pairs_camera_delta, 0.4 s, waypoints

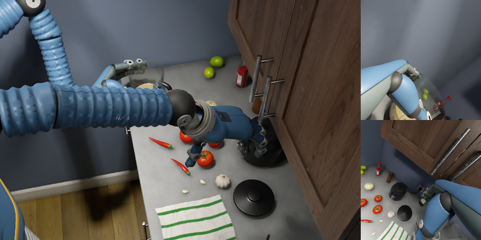R 114 84 1248, 0 62 78, 92 -30 24, 154, tips 26 -17 196, 37 167 199, 7 168 200, -22 168 194. L -147 -157 1769, 98 2 20, 10 80 -59, 154, tips 27 17 196, 37 -167 198, 7 -168 200, -22 -169 194. Camera 2362, 0 -62 -78

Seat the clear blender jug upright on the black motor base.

R: position x=+0 y=+0 z=+0 rotation rx=+0.1 ry=+0.0 rz=+0.0 | L: position x=+15 y=+8 z=+12 rotation rx=-0.2 ry=-0.4 rz=+0.3 thumb thumb_x=+0 thumb_y=+0 thumb_z=+0 index index_x=+0 index_y=+0 index_z=+0 middle middle_x=+0 middle_y=+0 middle_z=+0
